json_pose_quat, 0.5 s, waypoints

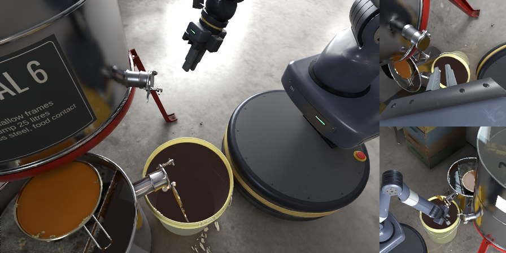R 429 -190 614, 41 -1 -91, -86 -33 -38, 16. Camera 639 263 1037, -25 -51 -82, -92 39 4
{"arm": {"position": [0.429, -0.190, 0.614], "rotation": [0.116, -0.797, 0.566, -0.174], "gripper": 0.016}}

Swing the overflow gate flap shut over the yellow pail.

{"arm": {"position": [0.438, -0.137, 0.573], "rotation": [-0.051, -0.935, 0.257, -0.239], "gripper": 0.000}}
